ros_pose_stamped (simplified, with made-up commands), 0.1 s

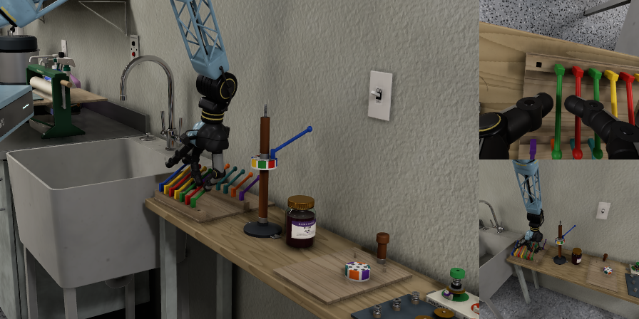R 607 287 103, -12 12 -99, -61 77 17, 13, tips 0 -19 176, 30 121 161, 0 17 178, -30 123 158. Camera 579 -1423 612, 7 96 -25, 100 -7 1
pose: {position: {x: 0.6072, y: 0.2872, z: 0.1032}, orientation: {x: 0.329, y: -0.940, z: -0.077, w: 0.038}}
gripper: {position: 0.0125}
thumb: {thumb_x: 0.0000, thumb_y: -0.0192, thumb_z: 0.1758}
index: {index_x: 0.0303, index_y: 0.1207, index_z: 0.1606}
middle: {middle_x: 0.0000, middle_y: 0.0166, middle_z: 0.1779}
ring: {ring_x: -0.0303, ring_y: 0.1234, ring_z: 0.1582}

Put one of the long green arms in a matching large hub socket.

pose: {position: {x: 0.6066, y: 0.2872, z: 0.1030}, orientation: {x: 0.333, y: -0.939, z: -0.077, w: 0.039}}
gripper: {position: 0.0124}
thumb: {thumb_x: 0.0000, thumb_y: -0.0196, thumb_z: 0.1760}
index: {index_x: 0.0303, index_y: 0.1257, index_z: 0.1566}
middle: {middle_x: 0.0000, middle_y: 0.0164, middle_z: 0.1778}
ring: {ring_x: -0.0303, ring_y: 0.1259, ring_z: 0.1564}
